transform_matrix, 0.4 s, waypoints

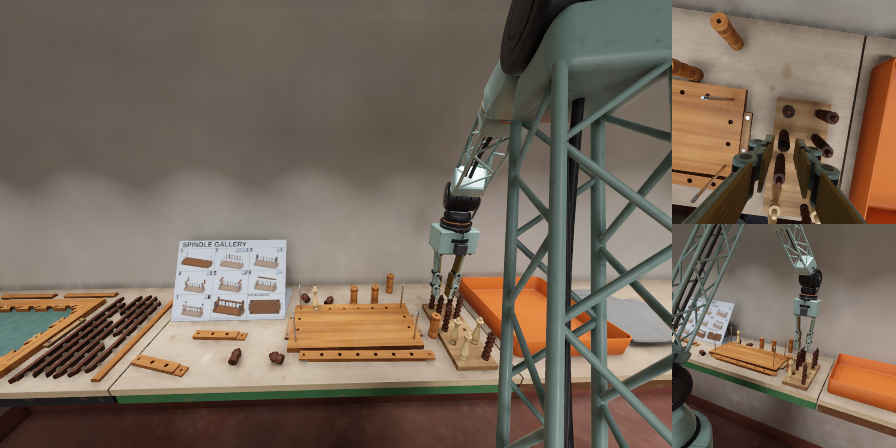R 551 -412 990, 0 0 -100, -33 -94 0, 32. Base. Head -21 20. Camera 67 177 1482, 88 -34 -34, -36 -93 0
matrix: 0.943 -0.332 -0.003 0.551 -0.332 -0.943 0.001 -0.412 -0.003 -0.001 -1.000 0.990; gripper: 0.032
base: 0.000 0.000 0.000
head: -0.366 0.349

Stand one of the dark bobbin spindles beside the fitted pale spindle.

matrix: 0.943 -0.332 -0.002 0.550 -0.332 -0.943 0.001 -0.411 -0.002 -0.001 -1.000 0.983; gripper: 0.000
